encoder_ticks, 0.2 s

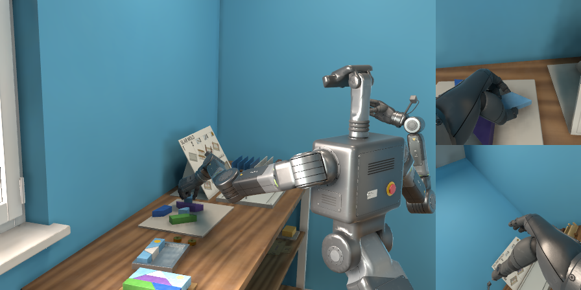R joints -1 42 75 135 -85 63 -106, 284 -400 460, 63 77 8, 73 -62 28, 96, tips 15 -12 123, 21 106 124, 4 106 125, -13 107 122, -28 104 102. L joints 69 8 -58 44 17 -67 98, 738 146 47, 34 -25 -91, -60 -80 0, 19, tips 15 -22 124, 15 -68 125, 7 -44 69, -10 -40 61, -20 -39 55. Torso joints 298. Base. Camera -971 1384 736, 76 -62 -21, -63 -78 2
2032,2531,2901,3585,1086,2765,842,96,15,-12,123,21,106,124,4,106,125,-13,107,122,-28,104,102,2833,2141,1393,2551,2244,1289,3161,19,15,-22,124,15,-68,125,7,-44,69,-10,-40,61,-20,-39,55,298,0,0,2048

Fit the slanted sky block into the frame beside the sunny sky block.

2032,2532,2901,3587,1085,2765,843,96,15,-12,123,21,106,124,4,106,125,-13,107,122,-28,104,102,2832,2203,1416,2656,2295,1257,3083,4,16,-38,121,17,-53,121,7,-44,66,-9,-40,58,-20,-39,53,298,0,0,2048
